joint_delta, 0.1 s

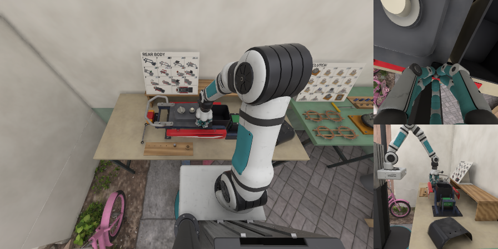R joints -11 21 124 0 36 138, 482 79 197, 0 0 -100, -61 -80 0, 19, tips 0 -16 146, 16 -5 146, 10 15 147, -11 15 147, -16 -5 146. Torso joints 713. Base. Head 0 57. Camera 12 187 906, 54 0 -84, 0 -100 0

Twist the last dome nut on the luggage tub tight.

R500500501499498236501t500499501i500500500m500500500r500500500l499500500 B500500500
